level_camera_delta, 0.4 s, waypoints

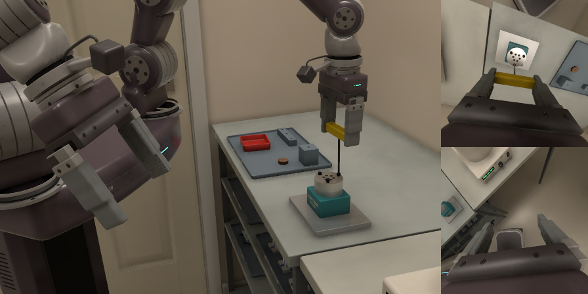R -110 223 434, 48 87 -10, -34 8 -94, 94. L 216 318 810, -1 100 0, -31 -1 95, 75. Base. Camera 503, -3 38 92, 100 7 0

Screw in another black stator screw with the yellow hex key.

R501500500 L500502504499610500490 B500500500
